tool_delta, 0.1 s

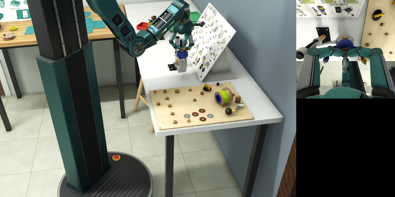R 149 712 1432, 0 100 0, -37 0 -93, 16, tips 0 -17 136, 13 7 136, -15 9 136. Base. Camera 883, -2 57 82, 100 3 0

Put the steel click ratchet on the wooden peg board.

R500500496500500500485t500505496i494496495m507496495 B500500500
